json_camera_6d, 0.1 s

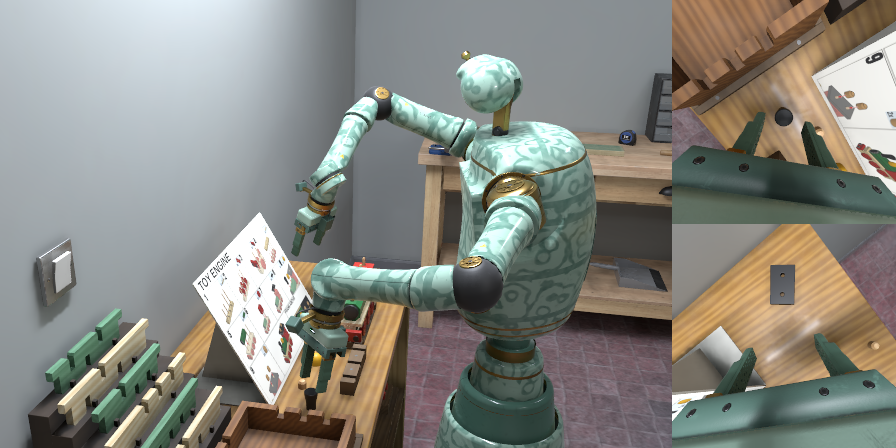R -77 57 1857, -27 81 53, 60 -29 75, 82. L -45 308 1394, -18 95 24, -54 -30 79, 52. Base. Camera 843, 1 -94 -35
{"right": {"position": [-0.077, 0.057, 1.857], "rotation": [-0.754, -0.517, 0.405, 0.598, -0.286, 0.749], "gripper": 0.082}, "left": {"position": [-0.045, 0.308, 1.394], "rotation": [-0.822, -0.012, -0.569, -0.539, -0.305, 0.785], "gripper": 0.052}, "base": [0.000, 0.000, 0.000]}

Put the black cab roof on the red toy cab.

{"right": {"position": [-0.110, 0.072, 1.895], "rotation": [-0.701, -0.547, 0.457, 0.662, -0.262, 0.702], "gripper": 0.082}, "left": {"position": [-0.045, 0.308, 1.394], "rotation": [-0.822, -0.012, -0.569, -0.539, -0.304, 0.785], "gripper": 0.052}, "base": [0.000, 0.000, 0.000]}
